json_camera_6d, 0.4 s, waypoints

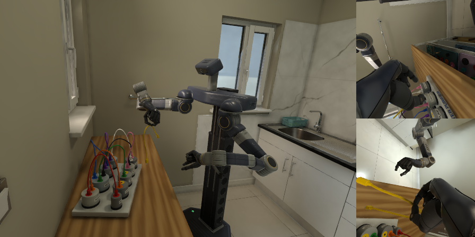R -154 43 1101, -21 96 -18, 94 14 -31, 0, tips 17 39 108, 19 53 109, 7 45 63, -10 43 55, -22 42 51. L 34 259 1076, -86 44 25, -15 25 -96, 19, tips 15 -23 124, 15 -70 125, 6 -44 74, -10 -40 66, -21 -40 60. Base. Camera 1504, 6 -96 -26
{"right": {"position": [-0.154, 0.043, 1.101], "rotation": [0.268, 0.234, 0.935, 0.941, 0.144, -0.306], "gripper": 0.000, "thumb": [0.017, 0.039, 0.108], "index": [0.019, 0.053, 0.109], "middle": [0.007, 0.045, 0.063], "ring": [-0.010, 0.043, 0.055], "little": [-0.022, 0.042, 0.051]}, "left": {"position": [0.034, 0.259, 1.076], "rotation": [0.488, 0.860, 0.150, -0.148, 0.251, -0.957], "gripper": 0.019, "thumb": [0.015, -0.023, 0.124], "index": [0.015, -0.070, 0.125], "middle": [0.006, -0.044, 0.074], "ring": [-0.010, -0.040, 0.066], "little": [-0.021, -0.040, 0.060]}, "base": [0.000, 0.000, 0.000]}

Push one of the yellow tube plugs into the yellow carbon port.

{"right": {"position": [-0.155, 0.041, 1.107], "rotation": [0.268, 0.240, 0.933, 0.941, 0.142, -0.307], "gripper": 0.000, "thumb": [0.019, 0.054, 0.098], "index": [0.022, 0.039, 0.099], "middle": [0.007, 0.045, 0.062], "ring": [-0.010, 0.043, 0.055], "little": [-0.022, 0.042, 0.050]}, "left": {"position": [0.034, 0.256, 1.081], "rotation": [0.488, 0.861, 0.145, -0.146, 0.244, -0.959], "gripper": 0.018, "thumb": [0.015, -0.023, 0.124], "index": [0.015, -0.070, 0.125], "middle": [0.006, -0.043, 0.074], "ring": [-0.010, -0.040, 0.065], "little": [-0.021, -0.039, 0.059]}, "base": [0.008, 0.046, -0.080]}
